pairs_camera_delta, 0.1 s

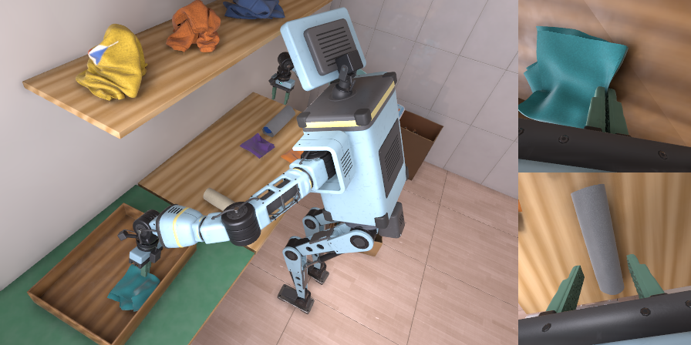R 105 -373 1816, -10 71 70, -85 -42 30, 59. L -384 336 1202, -20 85 49, 41 -38 83, 2. Base. Camera 1149, 10 -71 -69

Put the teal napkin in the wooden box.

R: position x=+0 y=+0 z=+0 | L: position x=+0 y=+0 z=+0 rotation rx=+0.3 ry=+0.3 rz=-0.3 grip=+6 | base forward=+0 left=+0 turn_left=+0.0
